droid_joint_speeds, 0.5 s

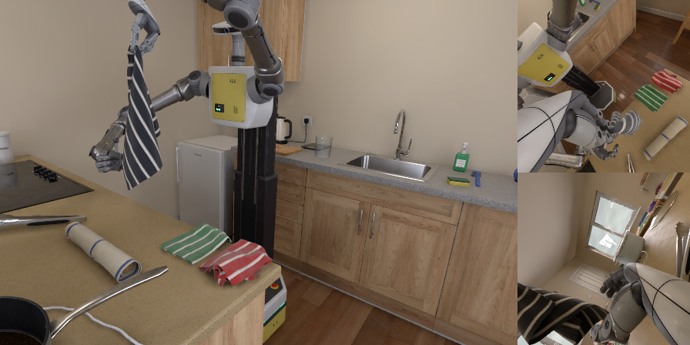R joints 48 43 -67 74 -142 -35 -53, 667 -30 1117, -7 97 25, 100 8 -1, 59, tips 12 13 134, 25 88 135, 6 89 135, -11 89 132. L joints 120 44 -80 75 128 -108 -128, 652 102 1481, 49 -8 -87, 85 -14 50, 0, tips 17 -44 135, 27 -54 136, 7 -55 136, -11 -52 132. Torso joints 889. Base. Camera 1222 1023 1400, -77 -58 -28, -61 79 4

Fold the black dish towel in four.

[0.00, -0.28, -0.07, -0.42, 0.01, -0.47, 0.17, 0.44, 0.000, 0.000, 0.000, 0.000, -0.002, 0.000, 0.000, 0.000, 0.000, 0.000, 0.000, 0.000, -0.05, 0.02, 0.10, 0.04, -0.08, -0.09, -0.46, 1.00, 0.001, -0.001, 0.002, 0.000, 0.000, 0.000, 0.000, 0.000, 0.000, 0.000, 0.000, 0.000, -0.002, 0.000, 0.000, 0.000]
